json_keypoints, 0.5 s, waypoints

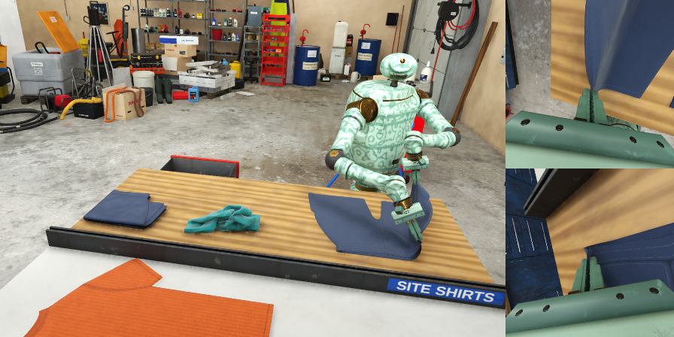R 571 -447 909, 61 7 -79, -61 -58 -53, 4. L 340 -109 962, 19 17 -97, -73 -64 -25, 3. Base. Camera 1145 -1684 1697, -73 55 -40, 59 81 3
{"right": {"points": [497.9, -456.1, 1003.6, 578.9, -440.2, 915.7, 564.1, -454.2, 902.8]}, "left": {"points": [317.7, -129.2, 1077.6, 332.0, -116.6, 958.6, 349.0, -101.7, 964.5]}, "base": [0.0, 0.0, 0.000]}

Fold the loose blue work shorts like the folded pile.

{"right": {"points": [496.4, -457.7, 1003.5, 576.4, -442.8, 914.8, 564.2, -454.4, 904.1]}, "left": {"points": [317.2, -129.7, 1078.4, 331.7, -117.1, 959.5, 346.4, -104.2, 964.4]}, "base": [-50.8, -48.7, -0.001]}
